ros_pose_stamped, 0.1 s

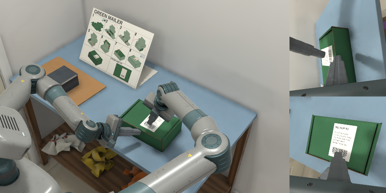R 688 -75 112, 14 37 -92, 3 -93 -37, 0. L 624 -46 86, 77 -36 -53, -56 2 -83, 0. Base. Camera -231 -630 1237, 62 40 -67, 54 -84 0
right_pose: {position: {x: 0.6883, y: -0.0754, z: 0.1119}, orientation: {x: -0.979, y: 0.000, z: -0.071, w: 0.190}}
right_gripper: {position: 0.0000}
left_pose: {position: {x: 0.6242, y: -0.0458, z: 0.0861}, orientation: {x: -0.549, y: 0.680, z: -0.437, w: 0.214}}
left_gripper: {position: 0.0000}
base: {forward: 0.0000, left: 0.0000, turn_left: 0.000}

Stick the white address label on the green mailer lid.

right_pose: {position: {x: 0.6836, y: -0.1173, z: 0.1640}, orientation: {x: -0.979, y: 0.000, z: -0.070, w: 0.190}}
left_pose: {position: {x: 0.6224, y: -0.0034, z: 0.1357}, orientation: {x: -0.579, y: 0.696, z: -0.392, w: 0.164}}
left_gripper: {position: 0.0002}
base: {forward: 0.0000, left: -0.0001, turn_left: 0.000}
